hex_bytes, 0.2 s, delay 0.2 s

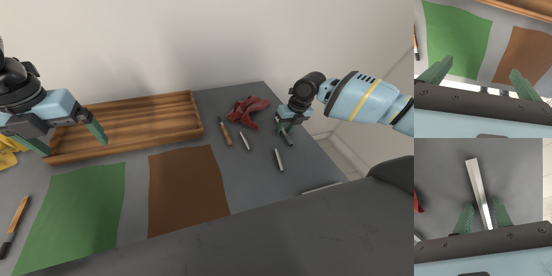R 318 488 429, 0 100 0, 99 0 12, 37. L -295 280 205, 0 100 0, 97 0 25, 110. Base. Head -14 52. Camera 500, 0 78 62, 100 0 0

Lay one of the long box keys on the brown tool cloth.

8008008007F77FF802BBA800800800800800800000800800800800800
